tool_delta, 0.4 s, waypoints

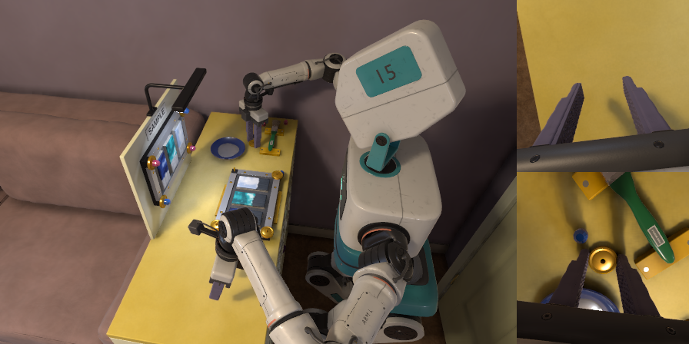R -22 870 1081, -1 100 0, 58 0 -82, 39. L -104 801 429, -24 97 4, 17 0 99, 56. Base. Camera 884, 0 69 72, 100 0 0

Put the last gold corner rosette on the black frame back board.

R498501478500500500462 L500500500 B500500500
